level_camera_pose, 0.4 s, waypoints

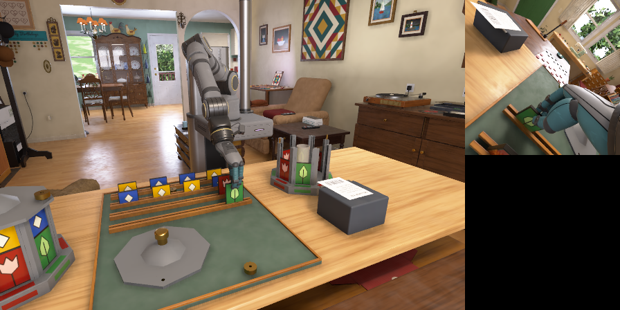R 1 308 676, 0 100 0, 37 0 -93, 1, tips 13 32 104, 18 45 105, 3 45 105. Base. Camera 381, -1 32 95, 100 2 0
R500577419500600500537500407001t500500500i500500500m500500500 B500500500

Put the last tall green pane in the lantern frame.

R503557421500600500541500409001t502511496i499492497m500497498
